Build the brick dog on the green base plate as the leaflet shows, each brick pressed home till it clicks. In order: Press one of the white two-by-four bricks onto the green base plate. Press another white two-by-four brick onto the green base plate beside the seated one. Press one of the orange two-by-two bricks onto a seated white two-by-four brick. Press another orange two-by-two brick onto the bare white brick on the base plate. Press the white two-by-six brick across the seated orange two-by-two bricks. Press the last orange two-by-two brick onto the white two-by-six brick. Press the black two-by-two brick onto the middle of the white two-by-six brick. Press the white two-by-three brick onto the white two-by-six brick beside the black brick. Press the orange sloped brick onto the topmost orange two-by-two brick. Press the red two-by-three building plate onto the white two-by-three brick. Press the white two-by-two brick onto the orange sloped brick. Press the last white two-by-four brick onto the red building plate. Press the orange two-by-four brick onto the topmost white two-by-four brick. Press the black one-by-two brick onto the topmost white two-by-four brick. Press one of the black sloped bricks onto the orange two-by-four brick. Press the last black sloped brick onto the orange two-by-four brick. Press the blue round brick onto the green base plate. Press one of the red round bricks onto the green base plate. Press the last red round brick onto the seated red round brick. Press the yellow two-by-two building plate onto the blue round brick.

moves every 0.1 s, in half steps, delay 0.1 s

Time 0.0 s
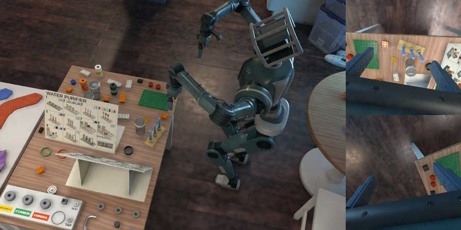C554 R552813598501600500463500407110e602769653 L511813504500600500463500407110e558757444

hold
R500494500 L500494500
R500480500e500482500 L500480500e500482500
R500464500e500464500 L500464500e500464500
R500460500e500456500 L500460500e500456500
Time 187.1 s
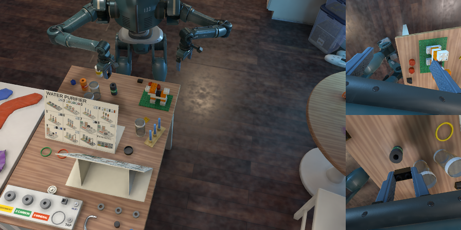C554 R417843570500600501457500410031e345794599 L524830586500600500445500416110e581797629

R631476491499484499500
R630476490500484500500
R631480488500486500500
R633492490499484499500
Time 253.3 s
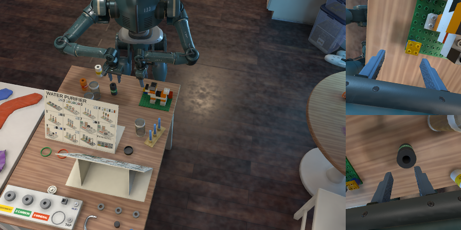C554 R421863578500600500403500526042e350814600 L465867586509600497480499402073e535818592

L531402576502492507500e535420494
L554400559505494507500e561410509
L576404538505494507500e582418531
L583412521503494505500e596438548
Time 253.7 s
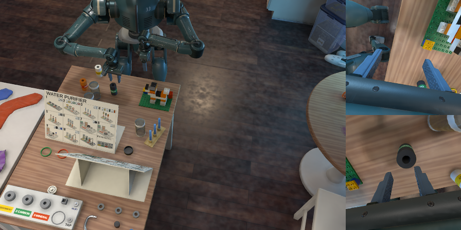C554 R421863578500600500403500526042e350814600 L469849600504600498484498401080e542799590

L574430513503494505500
L556450507
L530474503501498501500
hold
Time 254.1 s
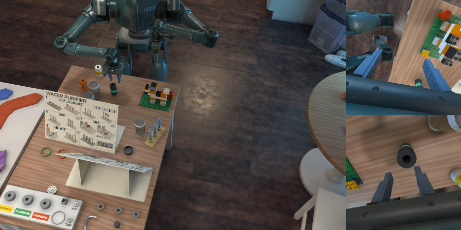C554 R421863578500600500403500526042e350814600 L485832605500600500489500401080e559789600

hold
hold
hold
hold
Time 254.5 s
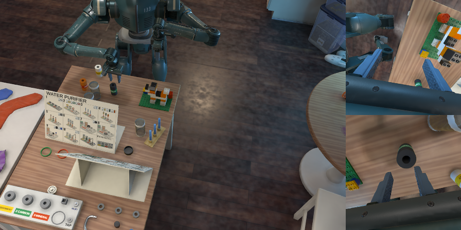C554 R421863578500600500403500526042e350814600 L487830605500600500489500401080e561789601

hold
hold
hold
hold
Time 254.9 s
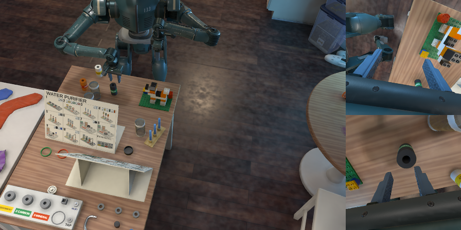C554 R421863578500600500403500526042e350814600 L487831605500600500489500401080e561789601

done
